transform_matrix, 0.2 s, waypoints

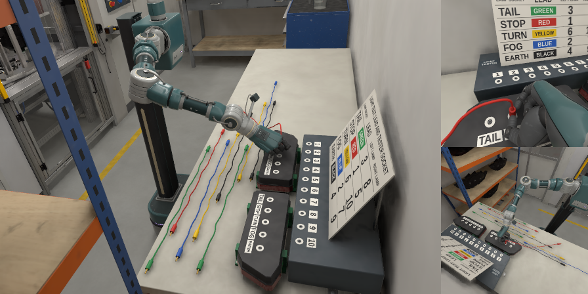R 644 -414 77, 30 51 -80, 87 -50 1, 5, tips 19 33 106, 18 60 107, 7 45 63, -10 43 56, -22 41 51. Base. Camera 776 -1452 788, -27 79 -55, 96 27 -10
matrix: 0.395 0.868 0.301 0.644 0.700 -0.496 0.513 -0.414 0.594 0.008 -0.804 0.077; gripper: 0.005; thumb: 0.019 0.033 0.106; index: 0.018 0.060 0.107; middle: 0.007 0.045 0.063; ring: -0.010 0.043 0.056; little: -0.022 0.041 0.051
base: 0.000 0.000 0.000

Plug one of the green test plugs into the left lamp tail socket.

matrix: 0.396 0.868 0.300 0.637 0.700 -0.497 0.513 -0.425 0.594 0.007 -0.804 0.091; gripper: 0.010; thumb: 0.018 0.030 0.106; index: 0.017 0.065 0.107; middle: 0.007 0.044 0.068; ring: -0.010 0.042 0.060; little: -0.021 0.040 0.054
